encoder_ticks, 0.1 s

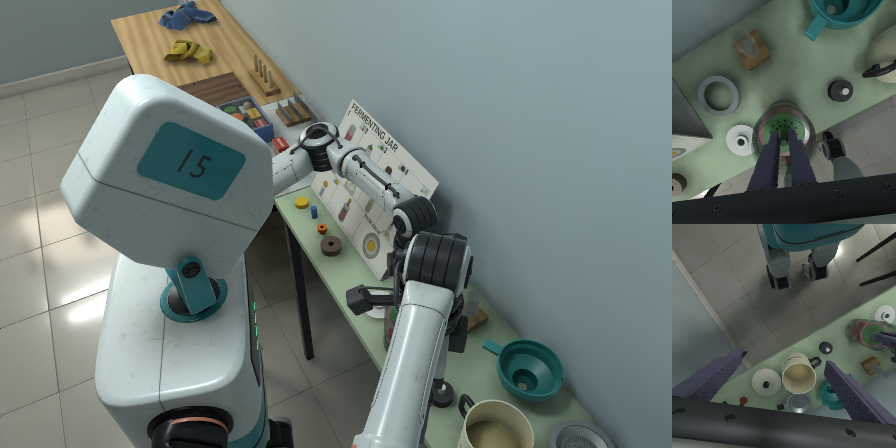R joints 138 39 -99 96 -50 108 -98, 375 -185 358, 0 0 -100, 38 92 0, 128. L joints 101 30 -90 99 100 -93 65, 449 106 140, 0 0 -100, -7 -100 0, 14. Torso joints 360. Base. Camera 224 -529 1035, 9 71 -70, 98 -17 -4
3622,2493,926,3135,1477,3275,937,128,3195,2390,1021,3174,3185,985,2793,14,360,0,0,2048

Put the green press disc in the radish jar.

3622,2493,926,3135,1477,3275,937,128,3195,2390,1021,3174,3185,985,2793,26,360,0,0,2048
